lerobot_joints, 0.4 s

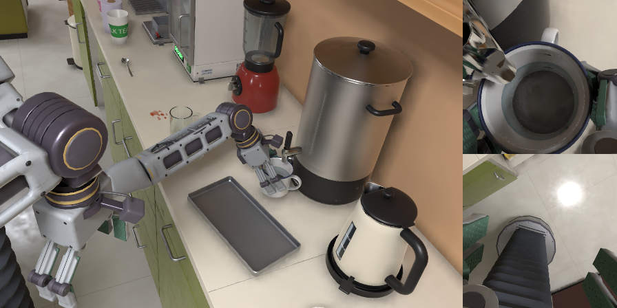R joints 103 23 -86 97 -78 98 -105, 508 12 343, 0 0 -100, 0 -100 0, 112. L joints 47 -9 66 85 -21 -73 -44, 634 626 50, 53 20 -82, 36 -93 1, 83. Torso joints 466. Camera 797 -277 873, -24 73 -64, 93 37 8
{"right_j1.pos": 102.5, "right_j2.pos": 22.8, "right_j3.pos": -85.8, "right_j4.pos": 96.5, "right_j5.pos": -77.6, "right_j6.pos": 97.6, "right_j7.pos": -105.0, "right_grip.pos": 100, "left_j1.pos": 46.5, "left_j2.pos": -8.6, "left_j3.pos": 65.5, "left_j4.pos": 84.9, "left_j5.pos": -21.2, "left_j6.pos": -72.7, "left_j7.pos": -44.1, "left_grip.pos": 74, "t1.pos": 466.4}

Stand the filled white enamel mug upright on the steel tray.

{"right_j1.pos": 102.5, "right_j2.pos": 22.8, "right_j3.pos": -85.8, "right_j4.pos": 96.6, "right_j5.pos": -77.6, "right_j6.pos": 97.6, "right_j7.pos": -104.9, "right_grip.pos": 100, "left_j1.pos": 41.5, "left_j2.pos": -6.1, "left_j3.pos": 59.5, "left_j4.pos": 85.2, "left_j5.pos": -16.5, "left_j6.pos": -74.6, "left_j7.pos": -39.3, "left_grip.pos": 66, "t1.pos": 466.6}
